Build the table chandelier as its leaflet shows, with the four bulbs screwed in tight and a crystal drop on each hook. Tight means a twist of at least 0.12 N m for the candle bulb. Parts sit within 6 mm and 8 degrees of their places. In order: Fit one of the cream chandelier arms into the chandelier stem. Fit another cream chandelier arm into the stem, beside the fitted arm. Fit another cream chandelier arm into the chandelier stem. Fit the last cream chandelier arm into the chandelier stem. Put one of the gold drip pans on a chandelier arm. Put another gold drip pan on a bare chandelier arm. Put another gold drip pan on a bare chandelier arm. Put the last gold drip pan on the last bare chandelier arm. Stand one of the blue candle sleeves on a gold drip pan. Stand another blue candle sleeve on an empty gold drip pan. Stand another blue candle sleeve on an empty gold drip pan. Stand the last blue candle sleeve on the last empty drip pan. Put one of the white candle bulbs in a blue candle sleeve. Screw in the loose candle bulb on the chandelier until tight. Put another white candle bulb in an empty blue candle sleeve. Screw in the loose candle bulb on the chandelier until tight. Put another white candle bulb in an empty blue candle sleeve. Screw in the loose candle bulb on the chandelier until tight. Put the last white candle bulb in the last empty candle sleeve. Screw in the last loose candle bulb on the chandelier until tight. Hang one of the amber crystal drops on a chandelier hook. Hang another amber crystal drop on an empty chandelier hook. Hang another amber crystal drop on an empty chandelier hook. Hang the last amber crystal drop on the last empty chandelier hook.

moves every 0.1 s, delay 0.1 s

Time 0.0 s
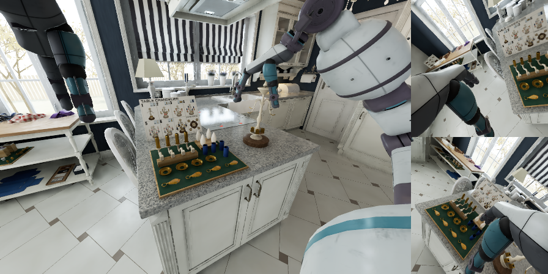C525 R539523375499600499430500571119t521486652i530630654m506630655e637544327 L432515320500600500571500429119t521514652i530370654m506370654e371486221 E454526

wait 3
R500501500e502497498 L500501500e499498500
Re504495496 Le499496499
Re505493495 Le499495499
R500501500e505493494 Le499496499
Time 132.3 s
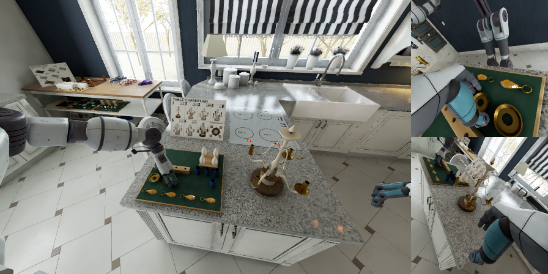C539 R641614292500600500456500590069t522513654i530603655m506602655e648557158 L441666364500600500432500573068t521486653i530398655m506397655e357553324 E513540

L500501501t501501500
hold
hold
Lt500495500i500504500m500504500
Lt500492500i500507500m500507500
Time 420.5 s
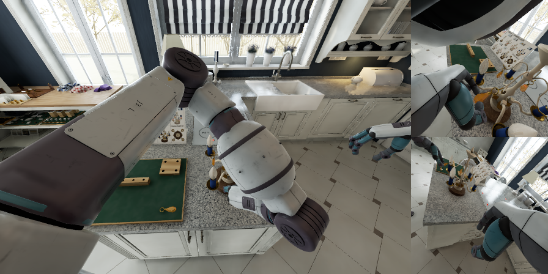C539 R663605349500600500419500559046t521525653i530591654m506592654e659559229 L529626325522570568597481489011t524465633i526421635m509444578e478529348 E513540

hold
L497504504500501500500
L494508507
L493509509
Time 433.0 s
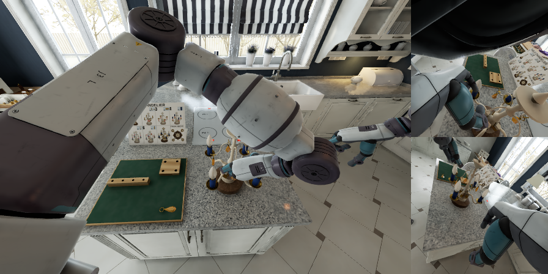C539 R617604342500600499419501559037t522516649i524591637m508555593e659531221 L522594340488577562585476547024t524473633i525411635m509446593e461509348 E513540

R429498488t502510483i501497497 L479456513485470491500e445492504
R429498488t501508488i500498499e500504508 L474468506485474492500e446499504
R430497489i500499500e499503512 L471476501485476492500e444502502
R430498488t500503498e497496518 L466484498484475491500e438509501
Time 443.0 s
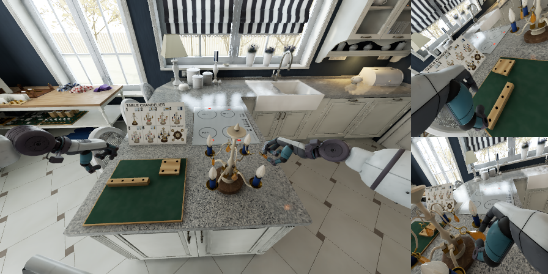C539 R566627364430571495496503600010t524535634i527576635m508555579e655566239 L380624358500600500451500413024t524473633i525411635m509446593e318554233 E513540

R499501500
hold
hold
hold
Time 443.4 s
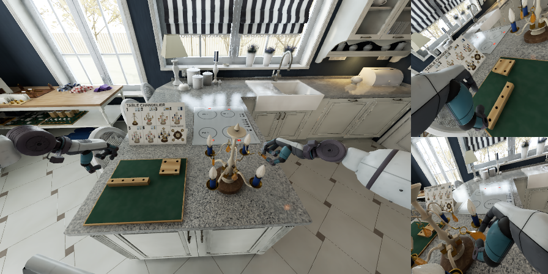C539 R566627365430571495496503600010t524535634i527576635m508555579e655566239 L380624358500600500451500413024t524473633i525411635m509446593e318554234 E513540

R494501503
R489502506t502505498m500501500
R486504506
R487504505
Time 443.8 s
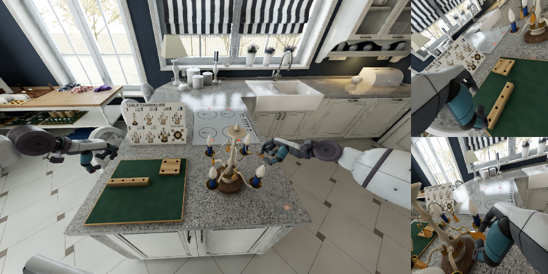C539 R563628366430571495496503600010t524535634i527576635m508556579e654567242 L380624358500600500451500413024t524473633i525411635m509446593e318554234 E513540

R488504502500500501500
R489504500500500502500
R493506499500500506500
R495506500500500509500
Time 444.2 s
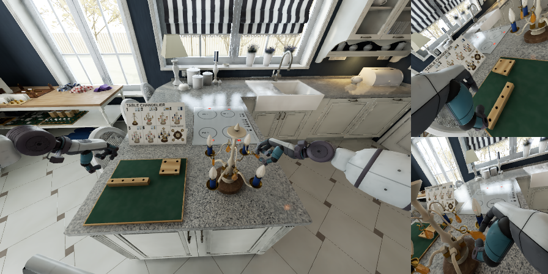C539 R558630367427568495496502600010t525535634i527576635m508556579e653569244 L380624358500600500451500413024t524473633i525411635m509446593e319554234 E513540

R497508500500500511500
R496507500500500511500
R496507499500500511500
R496505500500500511500
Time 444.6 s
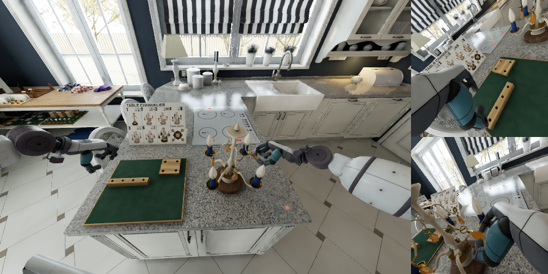C539 R556632367418557495495502600010t525535634i527576635m508556579e652578242 L380624358500600500451500413024t524473633i525411635m509446593e318554234 E513540

R498504500
hold
R500499500500501501500
hold
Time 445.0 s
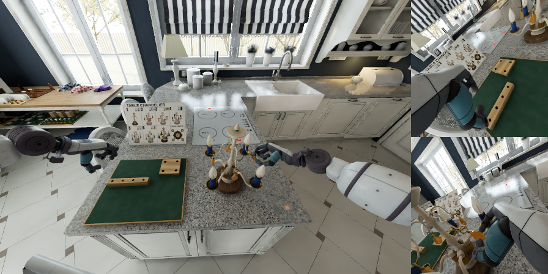C539 R555633367414551496496502600010t525535634i527576635m508556579e651582241 L380624358500600500451500413024t524473633i525411635m509446593e318554234 E513540

hold
R500500500t500503499i500498499
Rt500501500i500499500
Rt500499500i500501500
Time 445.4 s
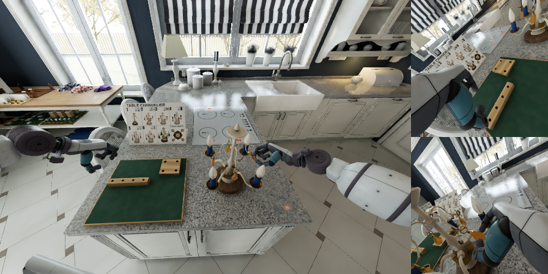C539 R555633367414551496496502600010t525535634i527576635m508556579e651582241 L380624358500600500451500413024t524473633i525411635m509446593e318554234 E513540

hold
Rt500499500i500502500
Rt500498500i500503500m500500501
Rt500495500i499507500m500499506
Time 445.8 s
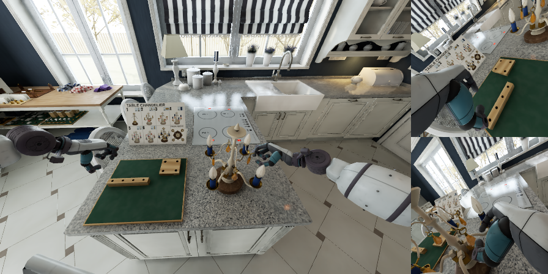C539 R555633367414551496496502600013t525534634i527579635m508556579e651582241 L380624358500600500451500413024t524473633i525411635m509446593e319554234 E513540

Rt500493499i499509500m500498509
Ri498508500m500498509
Rt500498500m500500507
Rm500500505
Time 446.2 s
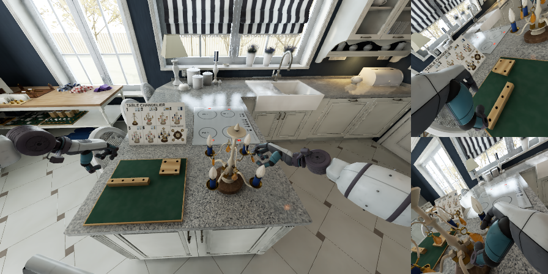C539 R555633367414551496496502600023t525527633i525588635m508554589e651582241 L380624358500600500451500413024t524473633i525411635m509446593e318554234 E513540

hold
Rm500500502
hold
hold
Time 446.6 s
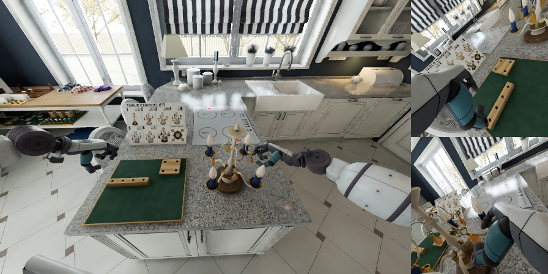C539 R555633367414551496496502600023t525528634i525589635m508554593e651582241 L380624358500600500451500413024t524473633i525411635m509446593e318554234 E513540

hold
hold
R508498500
R517495501
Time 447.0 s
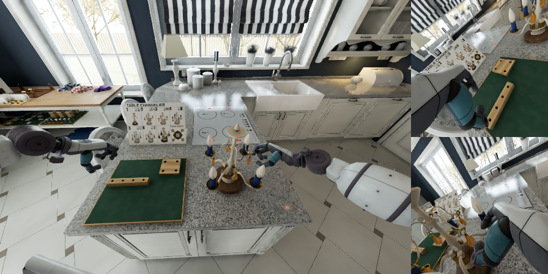C539 R556632367414551496496502600023t525528634i525589635m508554593e651582241 L380624358500600500451500413024t524473633i525411635m509446593e319554234 E513540

R525493501e504494493
R528493502
R535493503501499500500
R541494505
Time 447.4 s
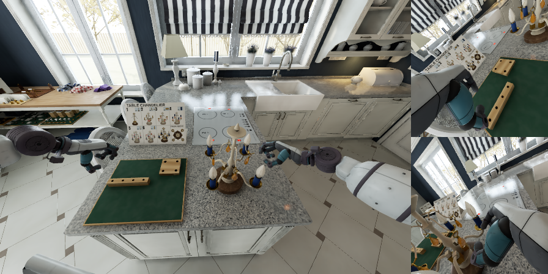C539 R570629368414552496495501600023t525528634i525589635m508554593e652581237 L380624358500600500451500413024t524473633i525411635m509446593e319554234 E513540

R543495506
R541496507499500500500
R534498505e501495500
R525499504e501495501
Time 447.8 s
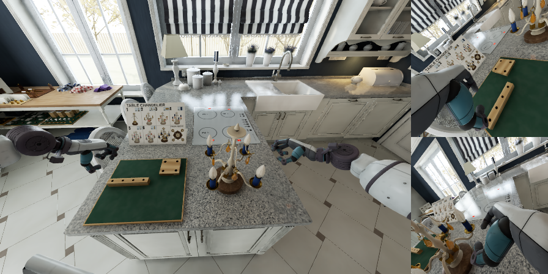C539 R584628369414551495495501600023t525528634i525589635m508554593e653581235 L380624358500600500451500413024t524473633i525411635m509446593e318554234 E513540

R514498502e501497501
Re500501500
hold
hold
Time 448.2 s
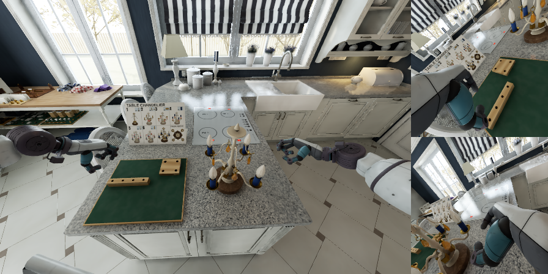C539 R588628370414552495495501600023t525528634i525589635m508554593e653580235 L380624358500600500451500413024t524473633i525411635m509446593e319554234 E513540

hold
hold
hold
hold
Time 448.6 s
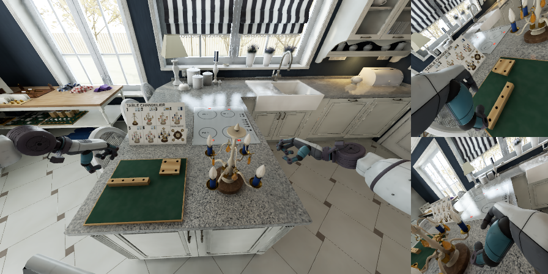C539 R588628370414552495495501600023t525528634i525589635m508554593e653580235 L380624358500600500451500413024t524473633i525411635m509446593e318554234 E513540

hold
hold
hold
hold
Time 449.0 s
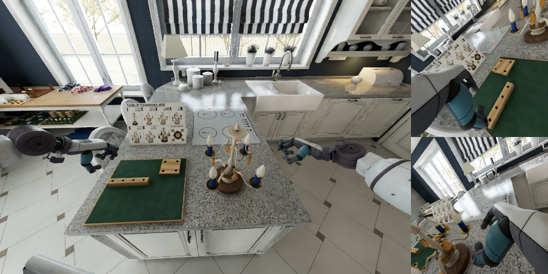C539 R588628370414552495495501600023t525528634i525589635m508554593e653580235 L380624358500600500451500413024t524473633i525411635m509446593e319554234 E513540

hold
hold
hold
hold
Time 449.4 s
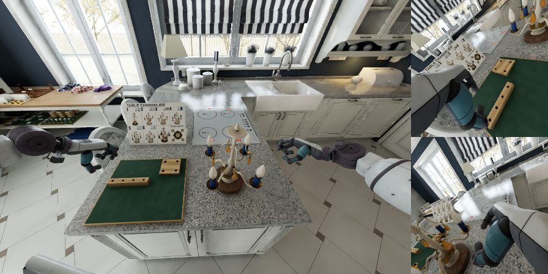C539 R588628370414552495495501600023t525528634i525589635m508554593e653580235 L380624358500600500451500413024t524473633i525411635m509446593e319554234 E513540

done
